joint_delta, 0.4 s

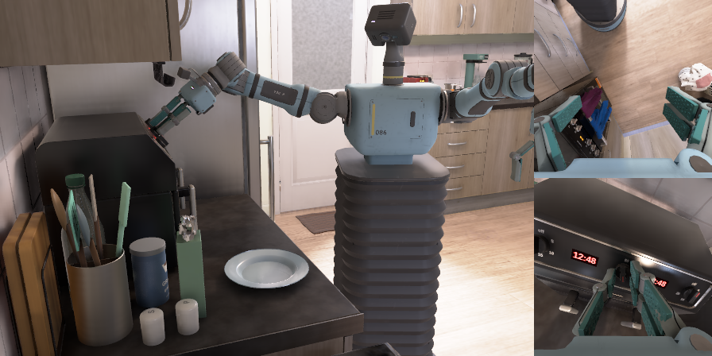R joints 13 108 103 -122 88 57, 350 -639 309, 30 -74 -60, -80 -54 27, 23. L joints 105 0 2 0 -107 0, 553 211 221, 0 0 -100, 0 100 0, 120. Torso joints 348. Camera 1483 -312 500, -96 -6 -28, -5 100 -2

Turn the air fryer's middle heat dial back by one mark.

R498492495491497496500 L498499503500498500500
